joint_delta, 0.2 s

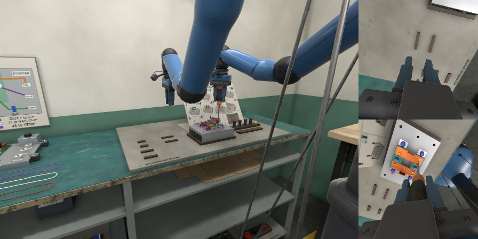R joints -32 43 68 0 -111 63, 575 95 230, 0 0 -100, -51 -86 0, 30. L joints 15 29 90 0 -115 -81, 583 350 217, 7 1 -100, -91 -40 -7, 24. Torso joints 832. Base. Camera -311 332 386, 96 -3 -28, -3 -100 -1

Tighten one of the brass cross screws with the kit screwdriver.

R500501496499503770490 L500501499500500500500 B500500500
